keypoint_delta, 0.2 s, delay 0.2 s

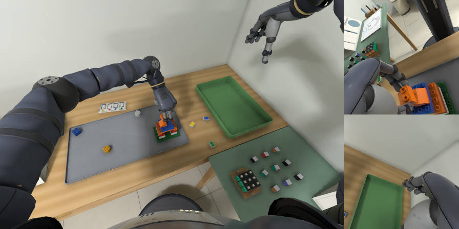R 266 232 428, 0 100 0, -7 0 100, 96, tips 15 -12 123, 21 106 124, 4 106 125, -13 107 122, -28 104 102. L -38 517 372, 0 100 0, -54 0 84, 26, tips 15 -26 124, 24 -66 125, 6 -67 125, -10 -42 56, -22 -42 51. Camera 665, 0 81 59, 100 0 0

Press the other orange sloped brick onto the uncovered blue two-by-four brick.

R500500500499499499499499499 L525509503513499491484500509t502476492i498512496m499511496r500501501l500500500
